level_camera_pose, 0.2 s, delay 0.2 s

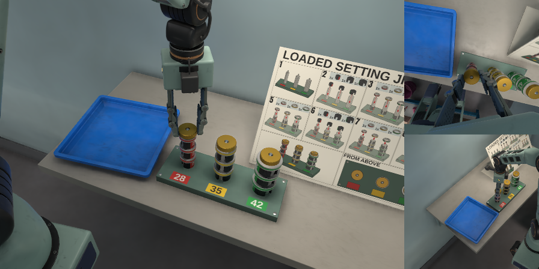R -21 500 542, 0 100 0, 99 0 15, 42. Base. Camera 653, 2 70 72, 100 -2 0
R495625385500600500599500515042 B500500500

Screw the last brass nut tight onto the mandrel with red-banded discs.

R495625385501600500569499428033
